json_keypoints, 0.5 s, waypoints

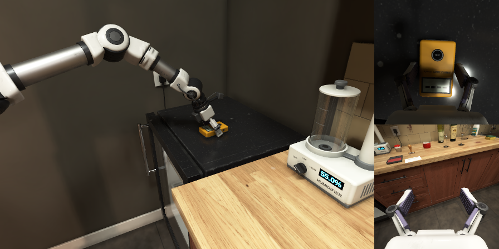R 570 -306 1007, 86 45 -24, 46 -89 -4, 96. L 512 780 893, 26 31 -91, 76 -65 0, 80. Camera 755 -28 1338, -37 82 -44, 92 38 -7
{"right": {"points": [467.3, -360.0, 1035.9, 543.7, -254.2, 1008.9, 596.8, -357.3, 1004.4]}, "left": {"points": [480.8, 742.0, 1003.0, 550.2, 747.0, 893.2, 474.1, 812.1, 893.7]}}

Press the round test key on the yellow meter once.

{"right": {"points": [467.2, -359.2, 1036.3, 543.7, -253.4, 1009.6, 596.7, -356.4, 1005.0]}, "left": {"points": [487.5, 751.2, 1038.0, 560.5, 752.7, 928.5, 478.5, 823.7, 928.4]}}
